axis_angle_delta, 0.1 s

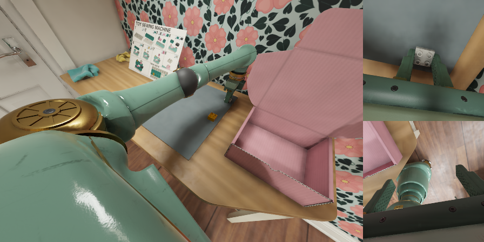R 457 -227 229, 0 0 -100, 0 -100 0, 110. L 680 279 21, 0 0 -100, 98 21 0, 31. Base. Head 49 49. Camera 159 59 424, 43 50 -75, 75 -66 0

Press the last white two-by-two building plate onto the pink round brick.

right position: 0.0 0.0 0.0
left position: 0.0 0.1 1.2; rotation: -0.04 -0.98 -0.22 0.1; gripper: 2.0
base: 0.0 0.0 0.0
